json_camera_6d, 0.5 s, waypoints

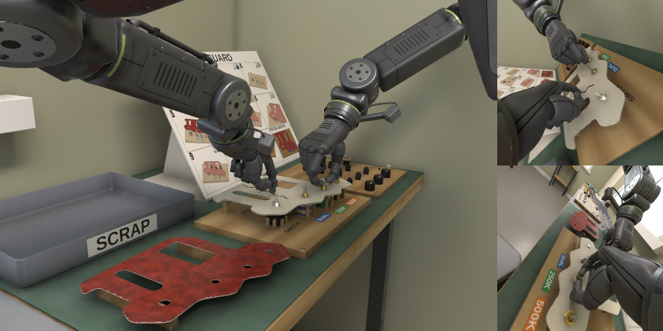R 127 36 770, -6 97 22, -74 11 -67, 3, tips 15 28 90, 15 49 92, 5 37 53, -9 35 47, -18 35 43. L 3 51 714, -9 92 37, -52 27 -81, 0, tips 27 -66 80, 24 -92 102, 5 -33 54, -8 -32 50, -19 -32 46. Base. Camera 273, 1 -96 -26
{"right": {"position": [0.127, 0.036, 0.770], "rotation": [0.673, 0.200, -0.712, -0.737, 0.110, -0.667], "gripper": 0.003, "thumb": [0.015, 0.028, 0.090], "index": [0.015, 0.049, 0.092], "middle": [0.005, 0.037, 0.053], "ring": [-0.009, 0.035, 0.047], "little": [-0.018, 0.035, 0.043]}, "left": {"position": [0.003, 0.051, 0.714], "rotation": [0.849, 0.270, -0.455, -0.520, 0.273, -0.809], "gripper": 0.000, "thumb": [0.027, -0.066, 0.080], "index": [0.024, -0.092, 0.102], "middle": [0.005, -0.033, 0.054], "ring": [-0.008, -0.032, 0.050], "little": [-0.019, -0.032, 0.046]}, "base": [0.000, 0.000, 0.000]}

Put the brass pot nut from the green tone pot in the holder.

{"right": {"position": [0.127, 0.032, 0.771], "rotation": [0.673, 0.198, -0.713, -0.738, 0.109, -0.666], "gripper": 0.000, "thumb": [0.015, 0.033, 0.088], "index": [0.016, 0.043, 0.088], "middle": [0.005, 0.037, 0.053], "ring": [-0.009, 0.035, 0.047], "little": [-0.018, 0.035, 0.043]}, "left": {"position": [0.000, 0.063, 0.714], "rotation": [0.843, 0.277, -0.460, -0.522, 0.222, -0.823], "gripper": 0.000, "thumb": [0.027, -0.066, 0.080], "index": [0.024, -0.071, 0.105], "middle": [0.005, -0.033, 0.054], "ring": [-0.008, -0.032, 0.049], "little": [-0.018, -0.032, 0.046]}, "base": [0.000, 0.000, 0.000]}
